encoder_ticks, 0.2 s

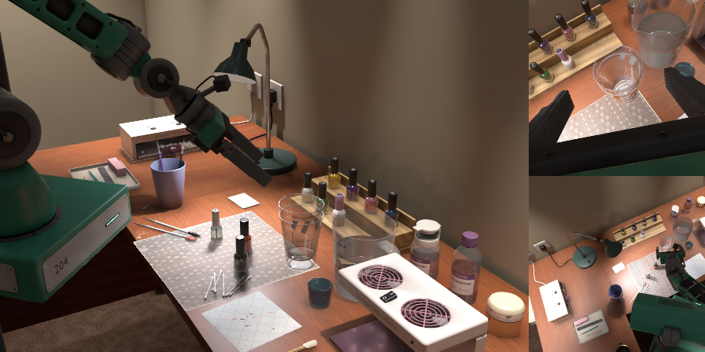R joints -55 -29 45 121 20 2 21, 410 292 231, 64 30 -71, 42 -91 0, 110. Torso joints 542. Camera 766 -790 713, -28 87 -40, 95 30 -1
1424,1716,2565,3422,2281,2067,2292,110,542

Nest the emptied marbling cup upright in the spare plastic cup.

done
